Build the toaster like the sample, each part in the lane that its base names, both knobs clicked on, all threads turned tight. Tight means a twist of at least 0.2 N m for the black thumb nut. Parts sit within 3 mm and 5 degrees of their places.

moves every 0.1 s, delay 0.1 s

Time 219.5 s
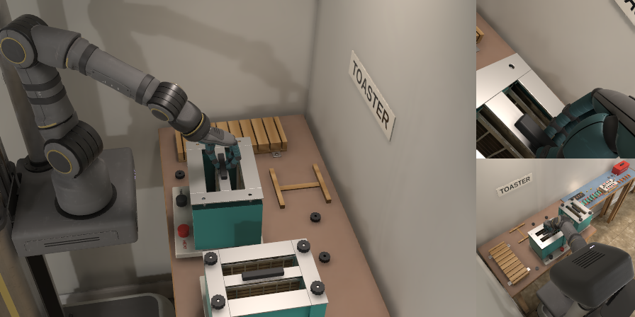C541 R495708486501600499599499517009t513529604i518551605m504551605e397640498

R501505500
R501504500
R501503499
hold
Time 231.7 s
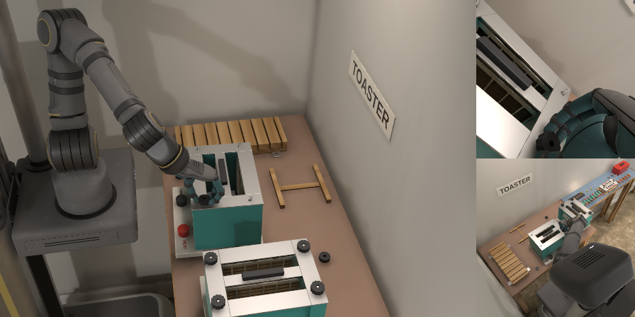C541 R486711461500600498599500485018t512525604i519555605m504556605e411645520

R502500499501571499500t504517494i498488496m500493498
R502501499500571499500e548575567
R502501498500571500500
R502502498500572500500e555567528
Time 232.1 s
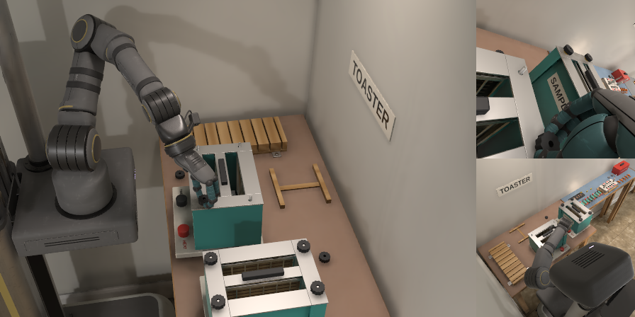C541 R487711461499600499557500418018t514525604i517555605m503556605e423667544

R501502498501572500500e547539505
R501501498500572499500e543516488
R501501498500572499500t501517494m500495498e542500476
R501500498500572500500e547499469
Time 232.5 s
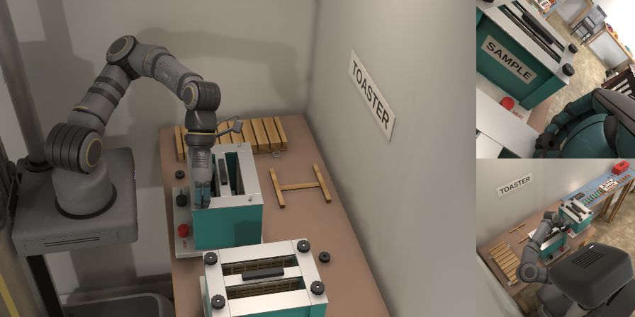C541 R487711461499600500477500403018t514525604i517555605m503555605e439677544

R501501498500572500500e547494460
R500501498500568500500e541489456
R500500499500548500500
R500500499501526499500
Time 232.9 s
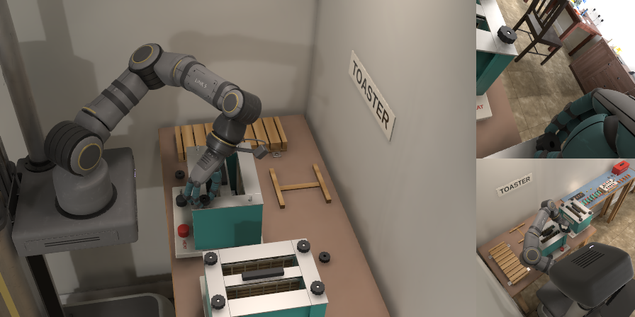C541 R487711460499600500415499447018t513524604i517555605m503555605e454675531

hold
hold
hold
R501500500500497499500t501514496i500492498m501496499
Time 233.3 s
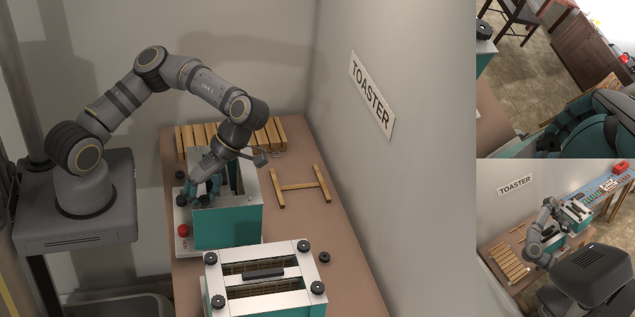C541 R487711460499600500411499454018t513524604i517554605m503555605e455674530

R501500500500495499500t500505499i500497500m500499500
R501500500500492499500t500499500i500501500m500501500
R500500500501486500500t500499500i500501500m500501500
R501499500501467500500t500498500i500502500m500502500
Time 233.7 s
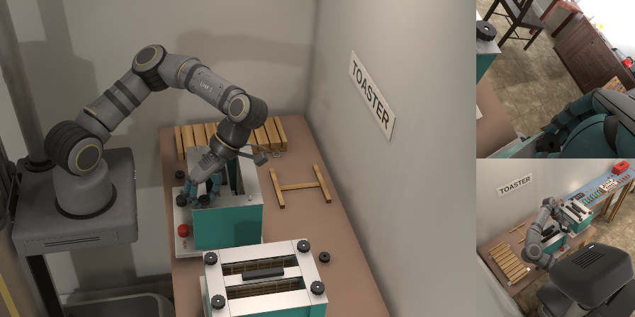C541 R487711460499600500415499448021t513522604i517556605m503556605e453674531

R501498500501446500500t500498500i500502500m500503500
R500497500500431499500t500495500i500505500m500505500
R499498501500425499500t500494500i500505500
R500499500500423500500t500496500
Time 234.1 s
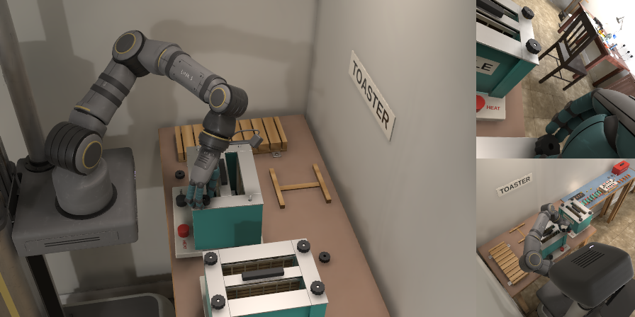C541 R487711460500600500467500405030t513518604i517560605m503561605e435666539

R500500500500423500500
R500500500499424500500
R500500500499425500500e429454446
R501501500499426500500
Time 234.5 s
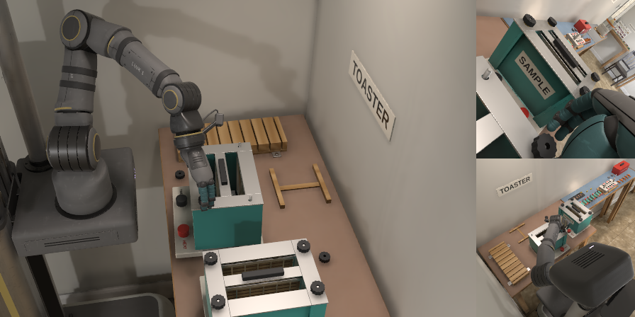C541 R487710461500600500553500415033t513516604i517562605m503562605e410650528

R501502499499427500500
R500503499499428500500e473477426
R500503498499428500500
R501501498499426500500
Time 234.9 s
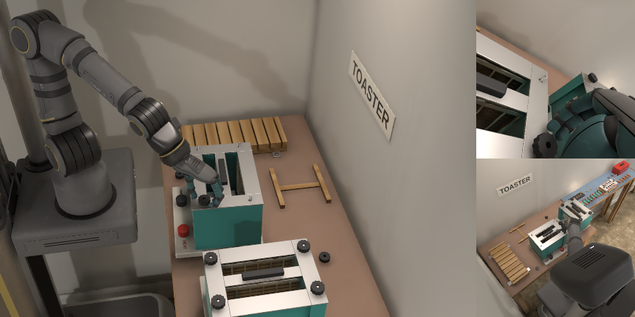C541 R487711461500600500599500484033t513516604i517562605m503562605e399640504

R501500498499425500500
R501499498500424499500
R501499498500424499500
R501499499500424500500
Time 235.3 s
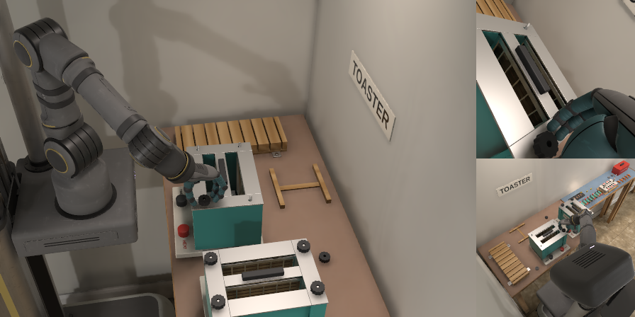C541 R487711460500600499575500566033t513516604i517562605m503562605e412638488

R500500499500424500500
R500501500500424501500
R500502500500425501500e544516477
R500502501501444501500
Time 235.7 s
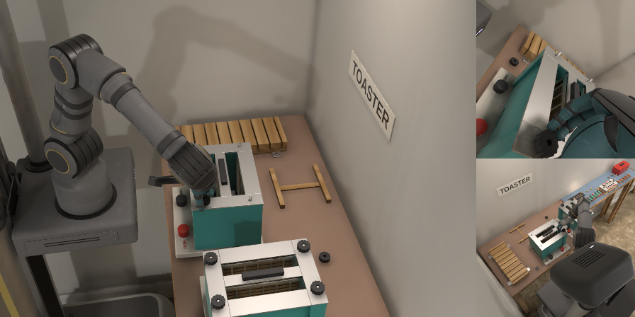C541 R487711460500600499497501600033t513516604i517562605m503562605e431642479

R500501500501468500500
R500500500
hold
hold
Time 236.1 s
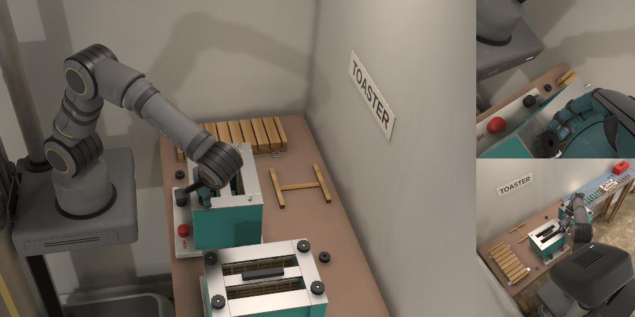C541 R487711460501600500469500595033t513516604i517562605m503562605e435644477

R501499501500502501500t500502500i500499500m501498500
R501499501500503501500t500506500i500496500m501495500
R501500501500504501500
R500500500500504500500t500505500i500496500m500495500
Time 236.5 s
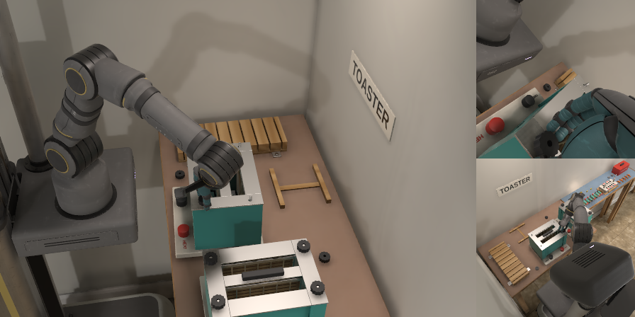C541 R487711461500600500471500596026t513520604i517559605m504558605e434644477

R500500500500504500500t500504500i500496500m500496500
R500500500500505500500t500501500i500496500
R501500500500510500500t500503500i500499500m500499500
R501500500500518500500t501510498i500495499m500498499
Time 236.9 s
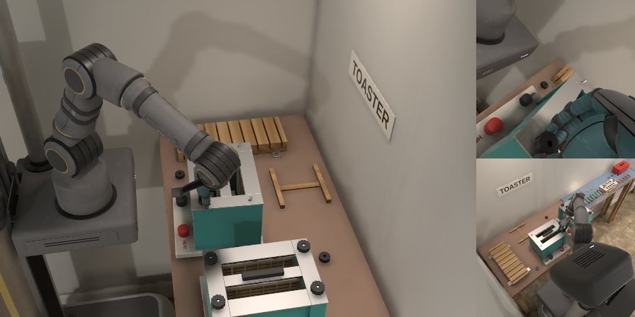C541 R487711461500600500477500597022t512522605i517556605m504555605e434644478

R500500500499536500500t502517495i500491497m500495498
R500500500499554500500t503518494i500490497
R500499500500568500500t503519493i499488496m500492497
R500499500500573499500
